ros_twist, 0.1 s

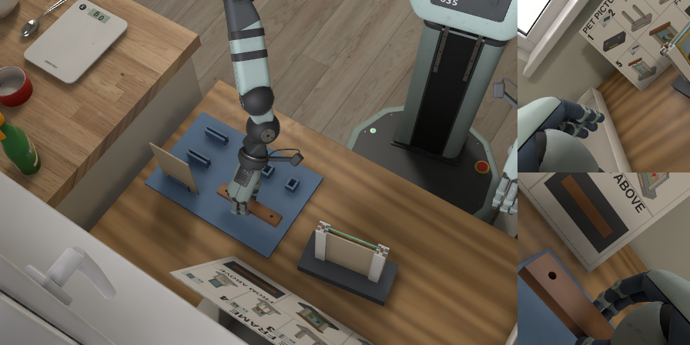R 560 -303 63, 1 0 -100, 99 -15 1, 23, tips 13 21 104, 20 57 105, 6 57 105, -8 34 52. L 436 170 302, 0 0 -100, -100 0 0, 81, tips 13 10 103, 18 -89 104, 3 -89 105, -11 -90 102. Base. Camera 1041 47 1311, -40 -26 -88, -42 91 -8

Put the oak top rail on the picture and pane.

right_twist: {linear: {x: 0.014, y: 0.102, z: 0.223}, angular: {x: 0.01, y: -0.03, z: 0.09}}
right_gripper: {position: 0.008}
right_thumb: {thumb_x: 0.000, thumb_y: 0.000, thumb_z: 0.000}
right_index: {index_x: 0.000, index_y: 0.000, index_z: 0.000}
right_middle: {middle_x: 0.000, middle_y: 0.000, middle_z: 0.000}
right_ring: {ring_x: 0.000, ring_y: 0.000, ring_z: 0.000}
left_twist: {linear: {x: 0.000, y: 0.000, z: 0.000}, angular: {x: 0.00, y: 0.00, z: 0.00}}
left_gripper: {position: 0.081}
left_thumb: {thumb_x: 0.000, thumb_y: 0.000, thumb_z: 0.000}
left_index: {index_x: 0.000, index_y: 0.000, index_z: 0.000}
left_middle: {middle_x: 0.000, middle_y: 0.000, middle_z: 0.000}
left_ring: {ring_x: 0.000, ring_y: 0.000, ring_z: 0.000}
cmd_vel: {linear: {x: 0.000, y: 0.000}, angular: {z: 0.00}}
